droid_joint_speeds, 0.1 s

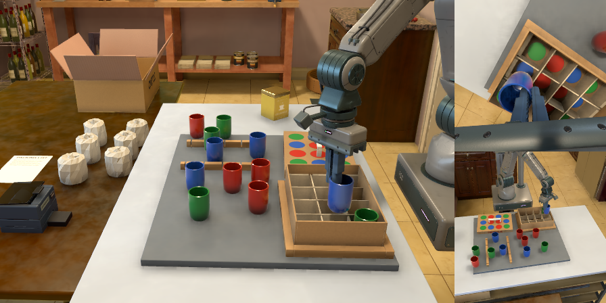R joints -20 16 16 110 -2 55 -1, 426 255 163, -3 3 -100, 61 -79 -4, 5. Torso joints 572. Base. Camera 612 1116 632, 3 -90 -43, -100 -4 0

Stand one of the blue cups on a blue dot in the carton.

[-0.02, 0.14, -0.02, 0.11, -0.04, -0.24, 0.03, 0.95, 0.000, 0.000, 0.000, 0.00]
